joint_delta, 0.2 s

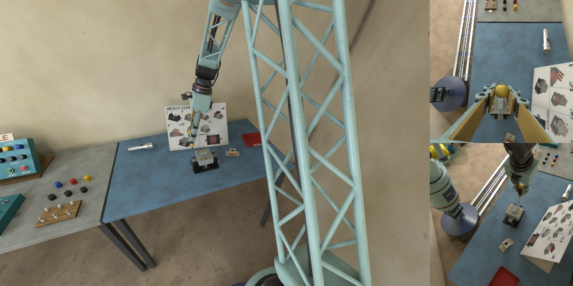R joints 3 29 105 21 49 -99, 750 58 240, 0 27 -96, 99 -14 -5, 31. Torso joints 143. Base. Head -20 38. Camera 61 180 725, 74 -27 -61, -34 -94 0

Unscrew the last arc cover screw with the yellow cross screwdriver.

R490522459463559304469 B500500500
